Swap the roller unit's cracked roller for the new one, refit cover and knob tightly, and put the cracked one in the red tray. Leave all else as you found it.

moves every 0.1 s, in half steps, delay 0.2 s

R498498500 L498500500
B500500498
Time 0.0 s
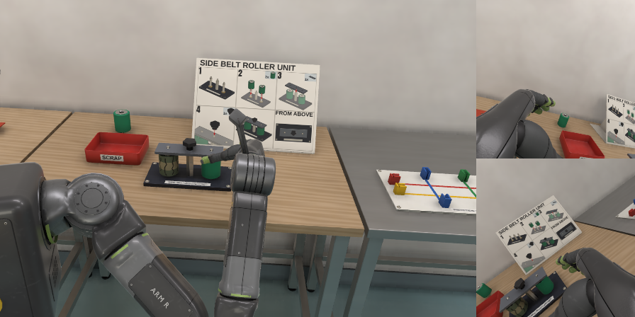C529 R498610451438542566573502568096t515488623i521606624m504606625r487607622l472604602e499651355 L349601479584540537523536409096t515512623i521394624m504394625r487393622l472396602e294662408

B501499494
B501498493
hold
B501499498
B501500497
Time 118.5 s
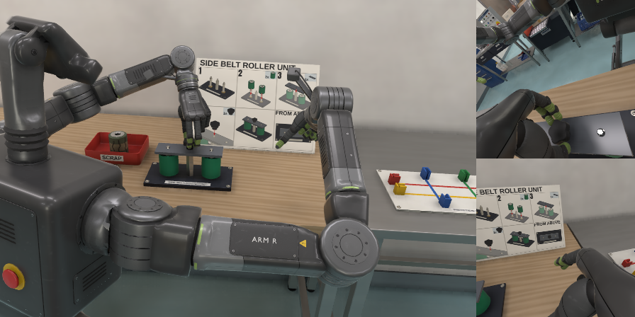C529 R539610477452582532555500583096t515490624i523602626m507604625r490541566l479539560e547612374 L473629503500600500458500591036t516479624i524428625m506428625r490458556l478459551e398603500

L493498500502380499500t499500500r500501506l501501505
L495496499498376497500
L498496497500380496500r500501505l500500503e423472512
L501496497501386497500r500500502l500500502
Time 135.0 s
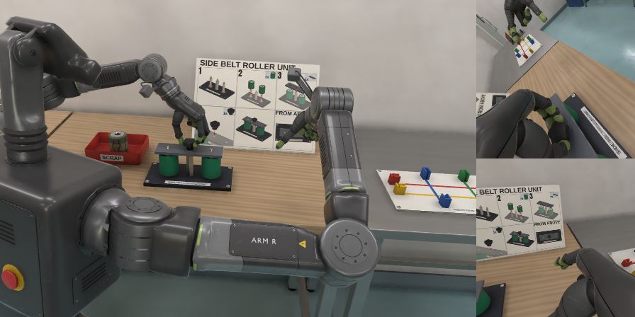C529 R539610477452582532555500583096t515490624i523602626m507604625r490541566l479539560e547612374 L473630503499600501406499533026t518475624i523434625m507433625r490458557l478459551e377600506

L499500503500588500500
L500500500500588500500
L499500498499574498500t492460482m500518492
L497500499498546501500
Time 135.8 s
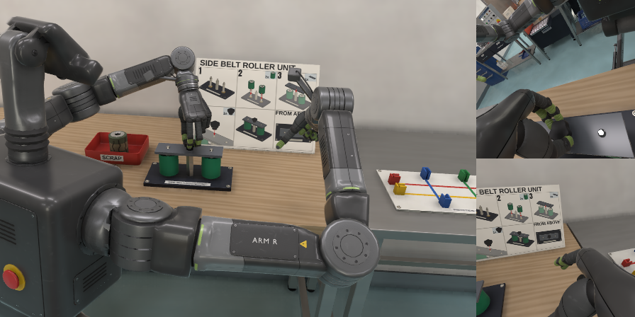C529 R539610477452582532555500583096t515490624i523602626m507604625r490541566l479539560e547612374 L473630503500600500460500592024t525473624i524433625m504435625r490457556l478458551e398602500

hold
hold
hold
Lt491464484i497519493
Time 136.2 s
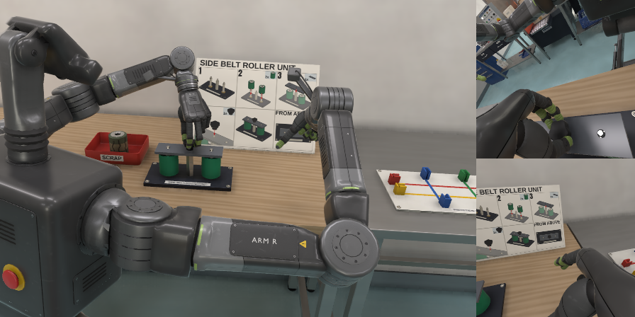C529 R539610477452582532555500583096t515490624i523602626m507604625r490541566l479539560e547612374 L473630503499600500459500591024t524472624i525433625m504435625r490457556l478458551e398602500

Lt495484495i499509497m501508497
Lt500501500i500499500m500500501
Lm500499500
Lt498502500i500499500m500498500
Lt498502500i500499500m500498500
Lt498503500i500497500m500496500
Lt494507500i499493500m501492500r500500503l501501504
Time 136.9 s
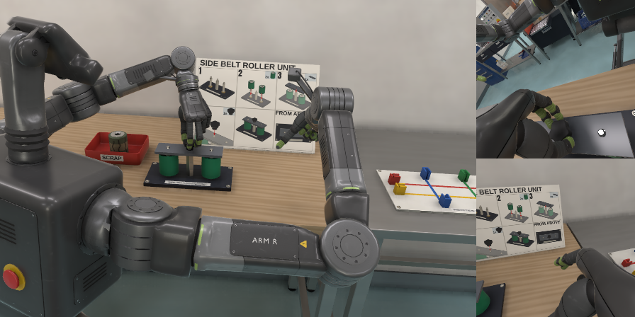C529 R539610477452582532555500583096t515490624i523602626m507604625r490541566l479539560e547612374 L473630503500600500460500591029t525475624i525430625m503433625r490457556l478458551e398602500

Lt493506500i499494500m502492500r500501504l500501503
Lt493503500i499498500m502497500r500502507l501502506
Lt496502500i499500500m502499500r500501504l500501503
L497484499500502500500t498506500i500495500m501494500r500499503
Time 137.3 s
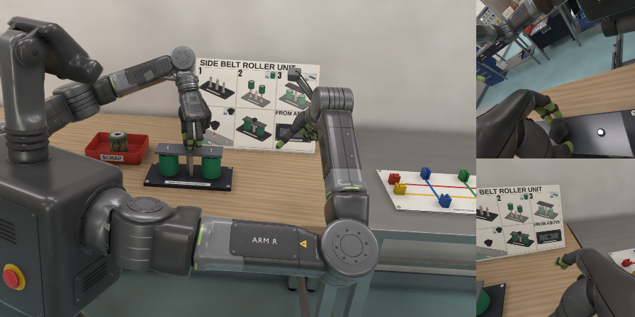C529 R539610477452582532555500583096t515490624i523602626m507604625r490541566l479539560e547612374 L473630503499600500460500592042t519481624i524424625m505425625r490458559l478460554e398602500

L496466498t499512500i500489500m500488500r500500502l500500502
L481444495503496493500t499516500i500484500m500484500
L456434489507488489500t499518500i500483500m500483500r500500502
L429442487512480481500t500518500i500484500m500483500r500500502l501500502
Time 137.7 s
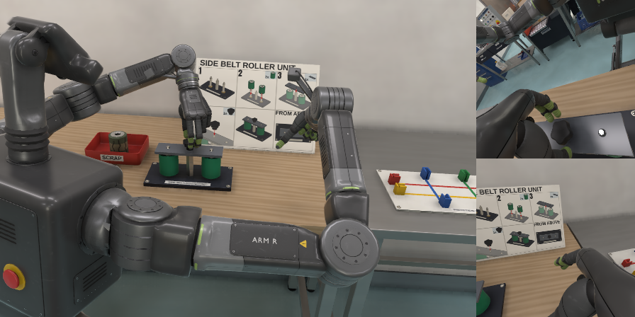C529 R539610478452582532555500583096t515490624i523602626m507604625r490541566l479539560e547612374 L473626503500600500461500592058t516489624i524417626m506416625r490459564l478461557e398599500

L411462481514474477500t500513499i500492500m500487500e359510537
L404482477513470476500i500494499m500493500r500501501e346520528
L403488475513468476500e347520514
L403490475513468476500e348524501
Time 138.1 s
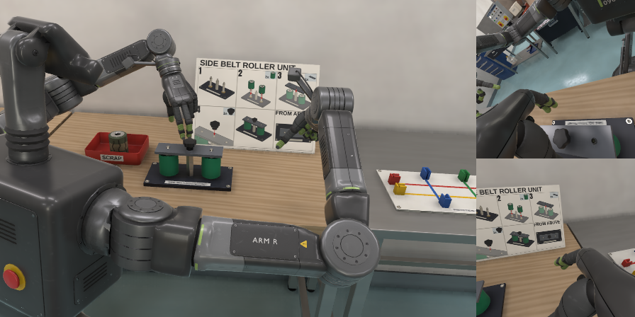C529 R539610478452582532555500583096t515490624i523602626m507604625r490541566l479539560e547612374 L461617501511599509449498586096t515510624i524399626m506397625r490459566l479461559e374600507

L404490476515470475500e357520488
L404490477515470475500e359518476
L404490477515470475500e361514463
L408490476513472476500
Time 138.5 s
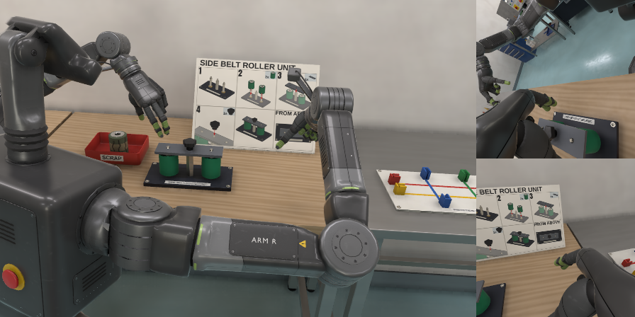C529 R539610477452582532555500583096t515490624i523602626m507604625r490541566l479539560e547612374 L443615497524595522432500573096t515511623i524396625m506396626r490460566l479461560e346604505

L413492476513474478500
L430494482510478482500
L448494487508484486500
L470496493505490492500
